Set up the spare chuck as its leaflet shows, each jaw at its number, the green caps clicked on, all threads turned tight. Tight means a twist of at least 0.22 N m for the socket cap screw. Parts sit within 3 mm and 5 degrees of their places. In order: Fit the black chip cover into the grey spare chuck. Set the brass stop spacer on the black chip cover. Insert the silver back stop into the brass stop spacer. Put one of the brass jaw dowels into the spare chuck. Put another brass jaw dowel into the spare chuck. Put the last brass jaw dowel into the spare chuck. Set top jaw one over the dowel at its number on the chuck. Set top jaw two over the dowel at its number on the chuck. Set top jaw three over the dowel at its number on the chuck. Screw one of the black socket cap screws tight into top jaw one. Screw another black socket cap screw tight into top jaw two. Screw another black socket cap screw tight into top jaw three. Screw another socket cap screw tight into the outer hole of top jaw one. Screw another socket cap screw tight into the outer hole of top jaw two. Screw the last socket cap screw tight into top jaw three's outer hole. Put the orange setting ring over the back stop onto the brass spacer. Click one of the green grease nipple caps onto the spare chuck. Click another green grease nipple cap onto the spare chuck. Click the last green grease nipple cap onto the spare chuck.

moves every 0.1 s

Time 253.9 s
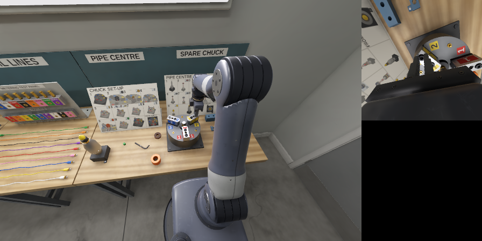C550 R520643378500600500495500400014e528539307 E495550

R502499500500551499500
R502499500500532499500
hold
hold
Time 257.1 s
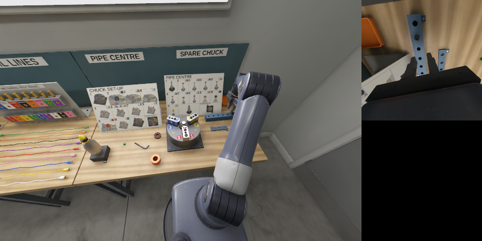C550 R585656400499600499537500407029e558561329 E495550

R526527508501475499500
R512523503501485499500
R503513500
R500505499500498500472
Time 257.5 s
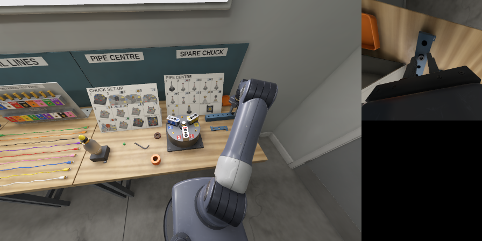C550 R593666402500600500559500419029e562568333 E495550

R499501499
hold
hold
hold
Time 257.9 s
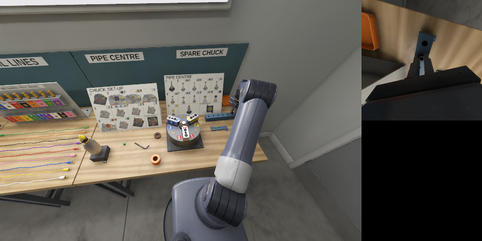C550 R593666402500600500560500420014e563569333 E495550

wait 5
R499499499
hold
hold
hold
R500489499
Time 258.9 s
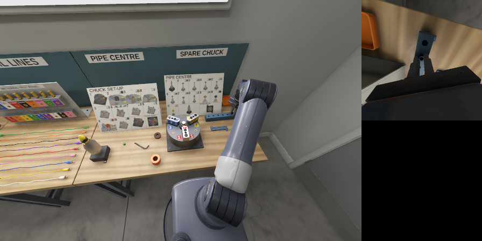C550 R593666402500600500560500420014e562569333 E495550

R499478499
R498471498500496500500
R494469497500489500500
R481469496500473500500
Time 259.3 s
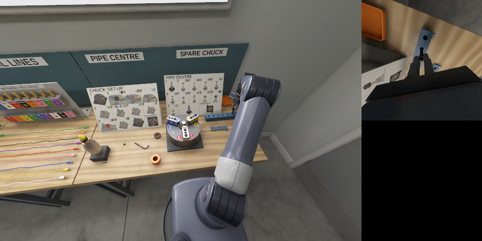C550 R590653402500600500569500428014e560563330 E495550

R467471494500459500500
R458472491500450500500
R454474489500447501500
R452477489500446501500
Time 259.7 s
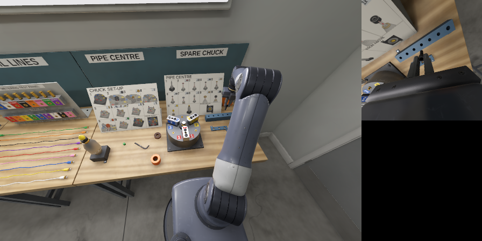C550 R572642398500600500600500495014e551553323 E495550

R452479489500446500500
R451481488500447500500
R450483487500446500500
R450485487499446501500
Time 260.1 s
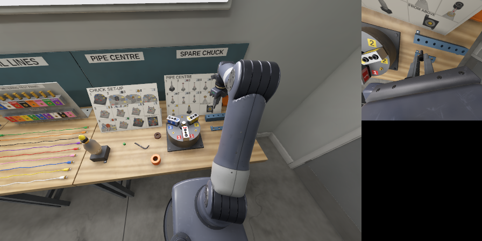C550 R550634393501600500572499569014e541545316 E495550

R451486487499447501500
R450488487500446501500
R449489486500445501500
R449490485500445500500
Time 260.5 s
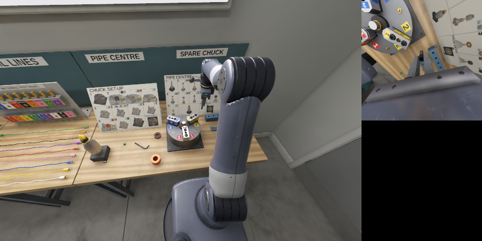C550 R528629388500600500499500600014e532540310 E495550

R449492485500445501500
R449494485500446501500
R450496485500447501500
R449497484500446501500
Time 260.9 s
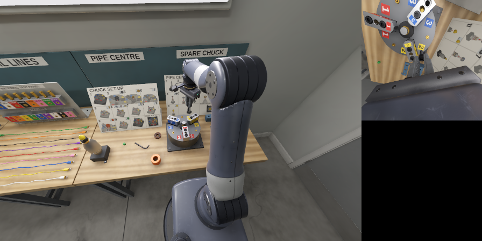C550 R506627382500600500427500568014e524538305 E495550

R449499483500445501500
R450502483500447501500
R452505484500448501500
R464508487500459501500
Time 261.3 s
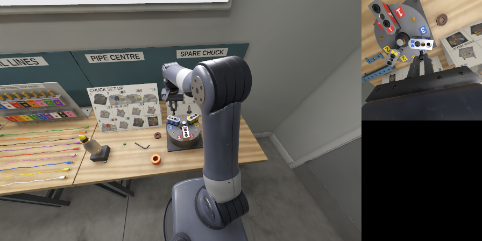C550 R485629375500600500400500497014e516538303 E495550

R477508491500471501500
R489506495500484501500
R497502498500495500500
hold
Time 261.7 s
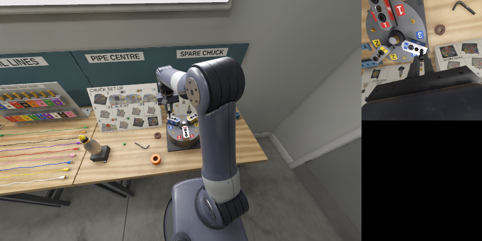C550 R480631373500600500403500477014e514539303 E495550

R501499500500500500500
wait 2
R501501499
R501503500
R501504500
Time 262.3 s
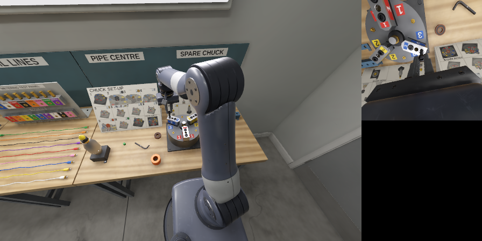C550 R480632373500600500403500477014e513539303 E495550

R501503499
R501505499
R501509499
R501517500
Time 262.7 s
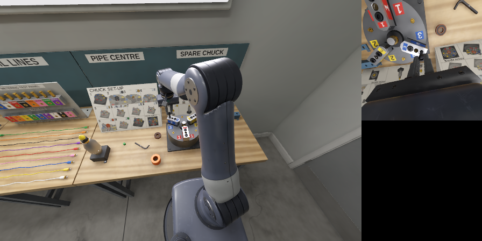C550 R480635373500600500403500477014e513540304 E495550

R501522499
R501517499
R501508499
R501503499
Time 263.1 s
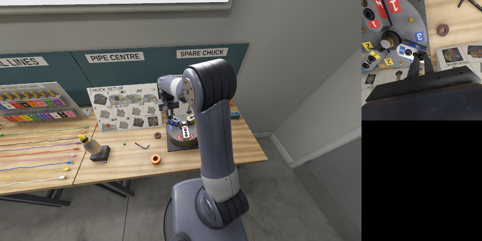C550 R480642373500600500403500477014e512541306 E495550

hold
hold
R500501499500525500500
R500501499500550500500
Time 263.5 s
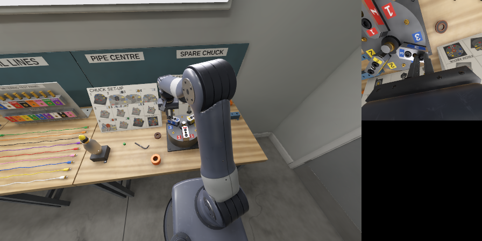C550 R480642373500600500400500501014e512541307 E495550

R500501499500559500500
R500501499500561500500
R500501499500561500500
R499501499500561500500
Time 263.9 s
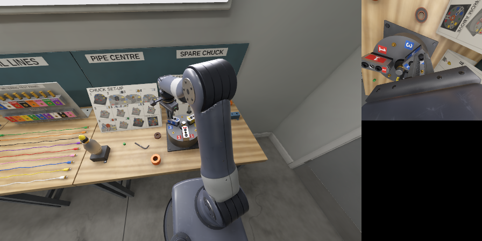C550 R480642373500600500438500579014e512541307 E495550

R499501500500561500500
R499501500500561500500
R499501500500560500500
R498501500500561500500
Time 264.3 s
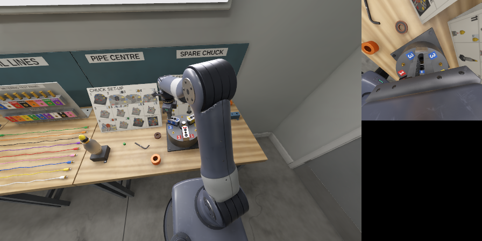C550 R480642373500600500524500597014e512541307 E495550

R498501501500561500500
R498501501501560500500
R499501501501560500500
R499501502501560500500
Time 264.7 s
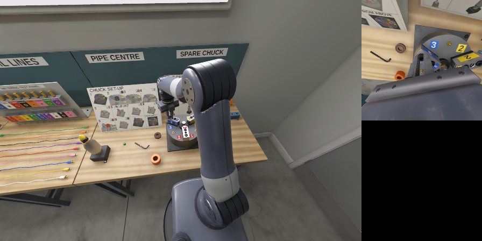C550 R480642373501600499591500542014e511541307 E495550

R499501502501560500500
R499501502501561500500
R499501502501561500500
R500501502501560500500
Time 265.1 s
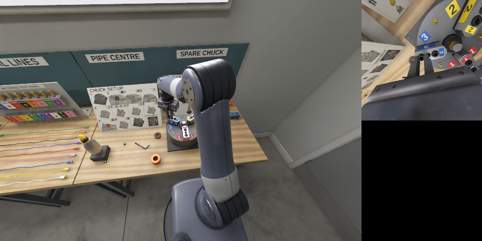C550 R480642373500600499590499456014e511541307 E495550

R500501502501560500500
R501501502501562500500
R501500501501562500500
R501500501501561499500
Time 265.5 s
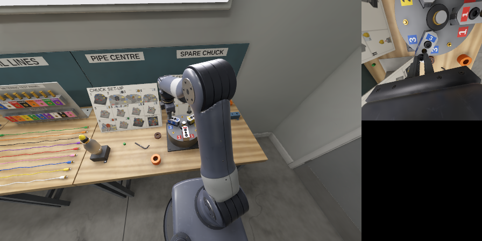C550 R480642373500600500520500402014e512541307 E495550

R501500501500561499500
R501500500500560499500
R501500500501561500500
R501500500501557500500
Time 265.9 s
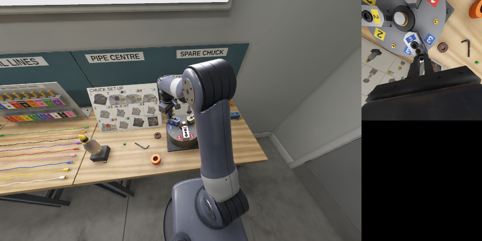C550 R480642373500600500437500423014e512541307 E495550

R501500499500535500500
R501500499500513500500
hold
hold
R501500499500500500510
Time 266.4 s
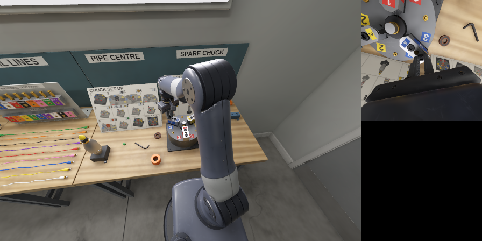C550 R480642373500600500422500438014e512541306 E495550

hold
hold
hold
R501499500500487500500
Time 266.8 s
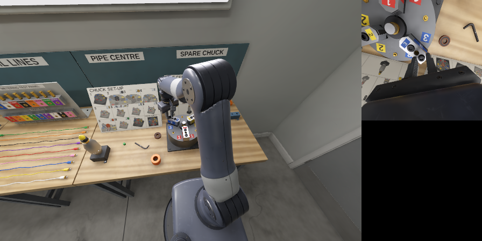C550 R480642373500600500422500438024e512541306 E495550

R501499500500464500500
R501499499500447500500
R501499499500442500500
R500499499500442500500
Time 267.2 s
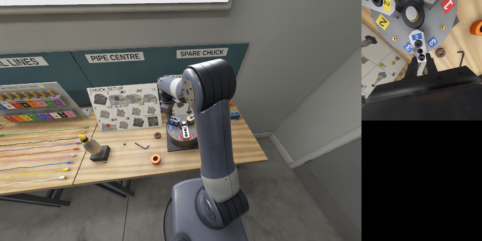C550 R480642373500600500479500402024e512541307 E495550

R500499499500443501500
R501499499500441501500
R502499499500442500500
R501500500500441500500
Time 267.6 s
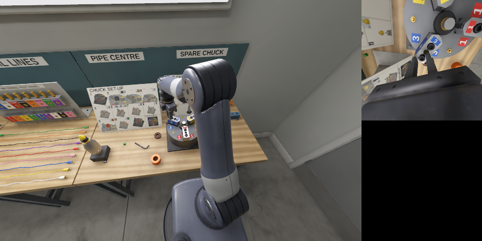C550 R480642373500600500561500421024e512541306 E495550

R500500500500442500500
R501499499500443500500
R501499499500441500500
R501499499499442500500
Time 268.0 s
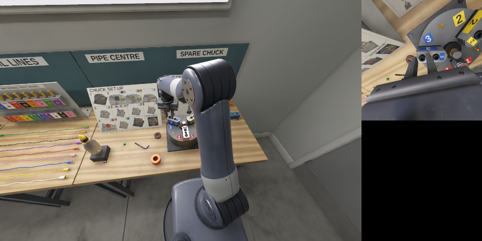C550 R480642373500600500600500496024e512541306 E495550

R501500499499443500500
R501500499500442501500
R501499499500441501500
R501499500500441500500
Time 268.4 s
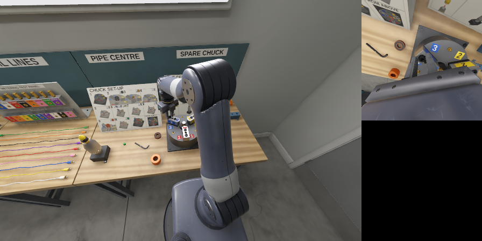C550 R480642373500600500568500574024e512541306 E495550

R501499500500442500500
R501499499500443500500
R501499499500442501500
R501499499500441501500
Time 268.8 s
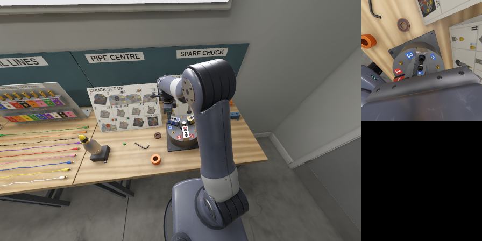C550 R480642373500600500487500599024e512541306 E495550

R501499500500442500500
R501499499500442500500
R501500499500442500500
R501500499500455501476
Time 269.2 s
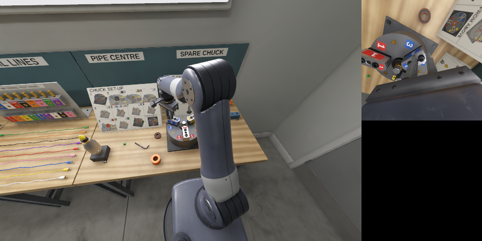C550 R480642373500600500416500554024e512541306 E495550

R501499499500478501500
R501499500500494500500
hold
hold
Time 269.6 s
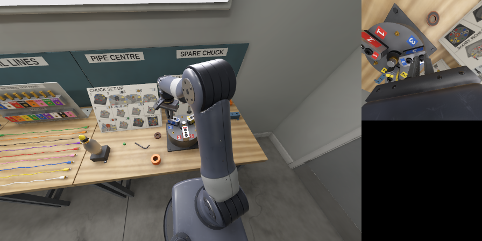C550 R480642373500600500407500536014e512541307 E495550

hold
R500499500501513500500
R500499500501536500500
R500499500500553500500
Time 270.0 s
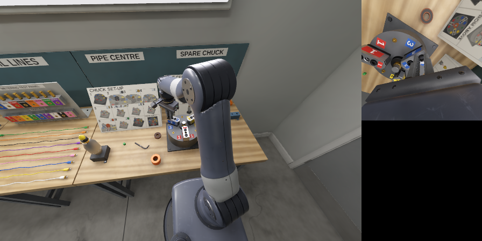C550 R480642373500600500418500558014e512541306 E495550

R500499500500558500500
R500499500501559500500
R500499500501559500500
R500499500500559500500
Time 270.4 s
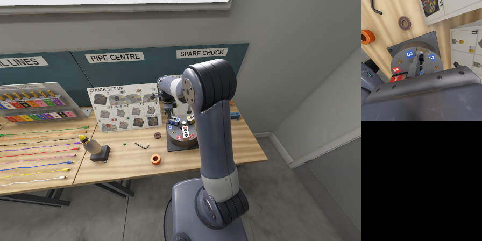C550 R480642373500600500502500600014e512541306 E495550

R500499500500559500500
R500499500500558500500
R500499500500559500500
R500499500500559500500
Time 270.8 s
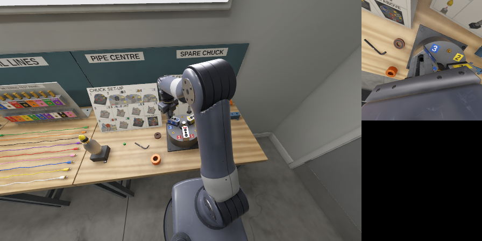C550 R480642373500600500578500562014e512541307 E495550

R500499500500558500500
R500499500500559500500
R500499500500558499500
R500499500501559499500
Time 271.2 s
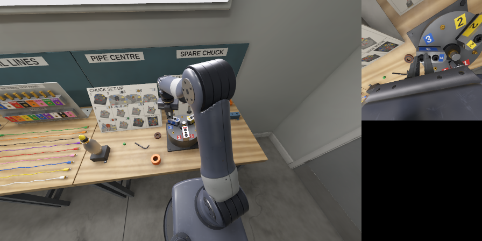C550 R480642373501600499598499480014e512541307 E495550

R500499500501559500500
R500499500501558500500
R500499500500559500500
R500499500500558500500
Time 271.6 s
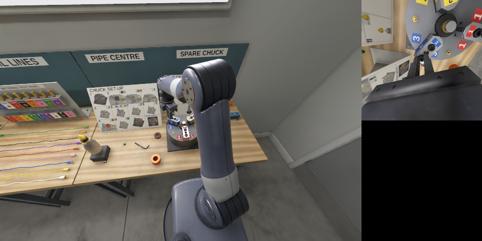C550 R480642373500600499548499412014e511541307 E495550

R500499500501559500500
R500499500501558500500
R500499500501559500500
R500499500500559500500
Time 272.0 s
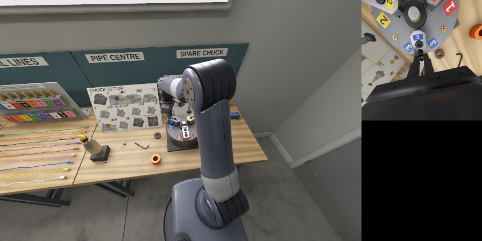C550 R480642373500600500464500407014e512541307 E495550

R500499500500558500500
R500499500501546500500
R500499500501522500500
R500499500500506500500
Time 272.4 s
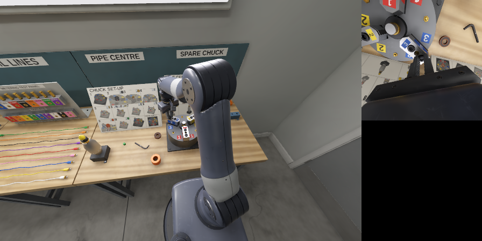C550 R480643373500600500422500437014e512541307 E495550

hold
hold
R500499500501500500510
hold
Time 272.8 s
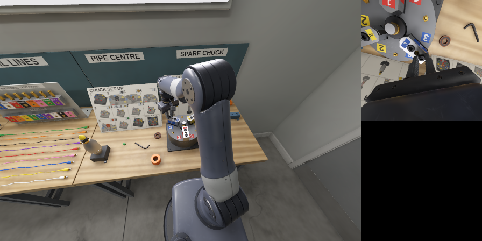C550 R480642373500600500421500438023e512541307 E495550

hold
hold
R501499499500487500500
R501499499500464500500
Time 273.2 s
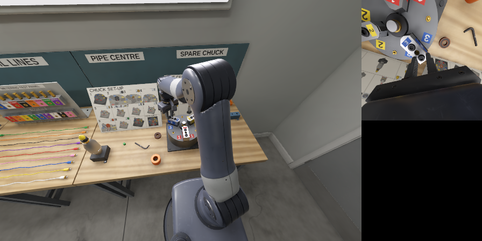C550 R480642373500600500431500427024e512541306 E495550

R501499500500448501500
R501499500499442501500
R501499499500442500500
R501499499500442500500
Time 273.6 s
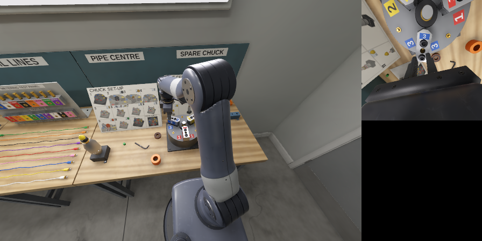C550 R480642373500600500511500401024e512541307 E495550

R501499499500442500500
R501500499500443501500
R501500499500443501500
R501499499500442500500
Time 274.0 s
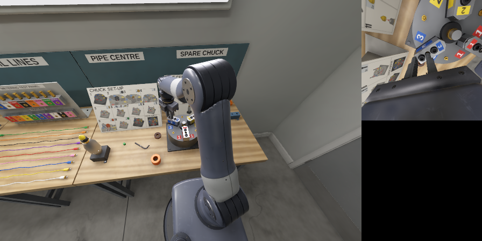C550 R480642373500600500583500444024e512541306 E495550

R501499499500441500500
R501499499500442500500
R501499500500441500500
R501499500500442500500
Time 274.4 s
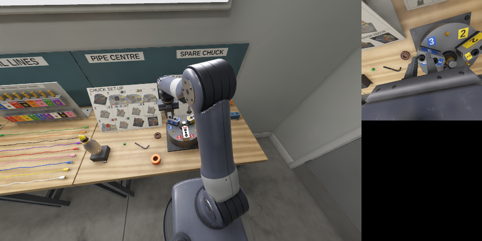C550 R480642373500600500596500527024e512541306 E495550

R501500499500441500500
R501500499500441500500
R501499499500441501500
R501499499499441501500
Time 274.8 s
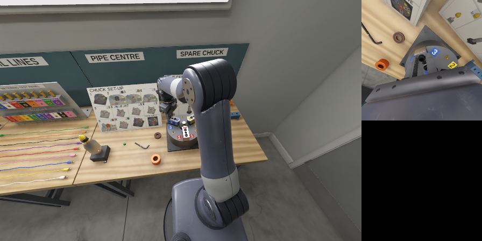C550 R480642373500600500540500592024e512541306 E495550

R501499499500443500500
R501499500500443500500
R501499499500442500500
R501499499500441500500
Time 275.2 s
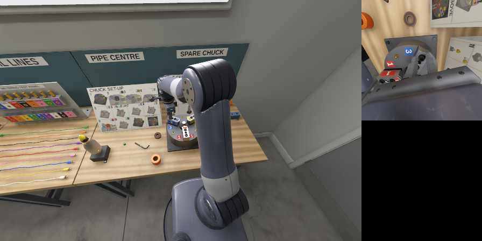C550 R480642373500600500456500590024e512541306 E495550

R501499499500441501500
R501499499500442501500
R501499500500455500476
R500499499500477500500
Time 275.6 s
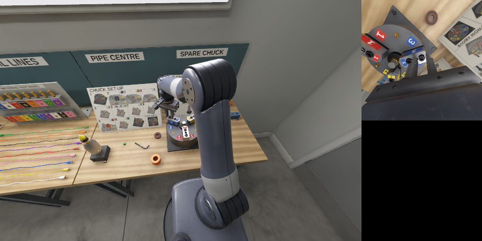C550 R480642373500600500408500538019e512541306 E495550

hold
R501500499
hold
hold
R500500499500513500500
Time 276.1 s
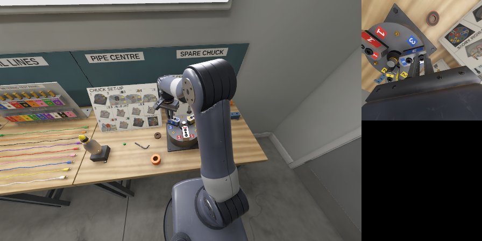C550 R480642373500600500407500537014e512541306 E495550

R500500499501536500500
R500500499501553500500
R500500499500558500500
R500500499500559500500
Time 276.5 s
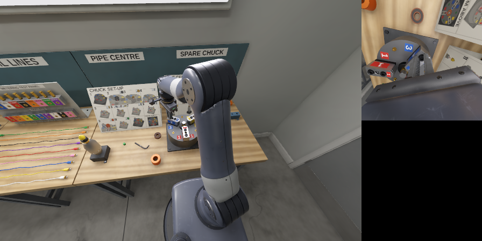C550 R480642373500600500451500587014e512541306 E495550

R500500499500558500500
R500500499500559500500
R500500499500558500500
R500500499500559500500
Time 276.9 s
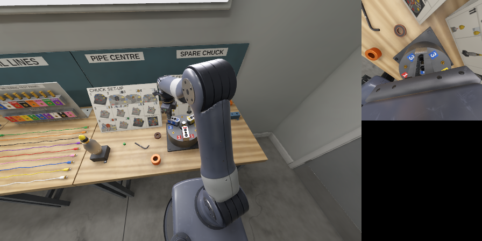C550 R480642373501600500535500594014e512541306 E495550

R500500499500558500500
R500500499500559500500
R500500499500558500500
R500500499500558500500
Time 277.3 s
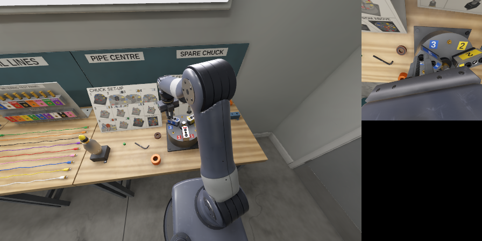C550 R480642373500600500590500544014e512541306 E495550

R500500499500559500500
R500500499500559500500
R500500499500558500500
R500500499500560500500
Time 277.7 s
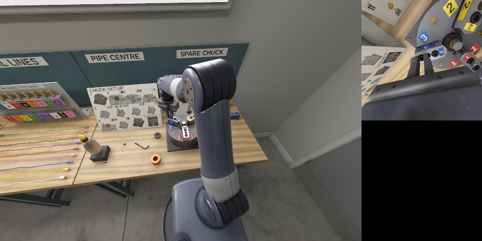C550 R480642373500600500586500449014e512541307 E495550

R500500499500558500500
R500500499500558500500
R500500499500557500500
R500500499500558499500
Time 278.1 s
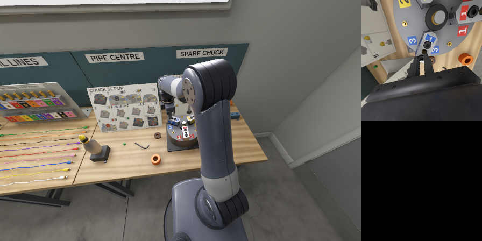C550 R480642373500600500517500402014e512541306 E495550

R500500499500559499500
R500500499500559500500
R500500499500559500500
R500500499500545500500
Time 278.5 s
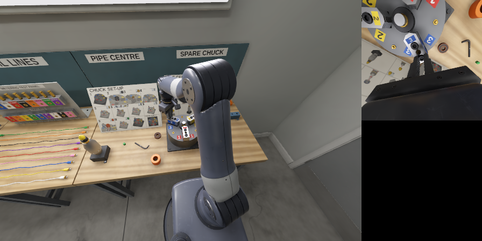C550 R480642373500600500435500424014e512541307 E495550

R500500499501522500500
hold
hold
hold
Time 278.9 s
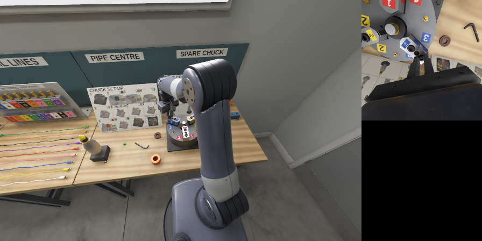C550 R480642373500600500421500438014e512541306 E495550

R500500499500499500510
hold
hold
R501499500
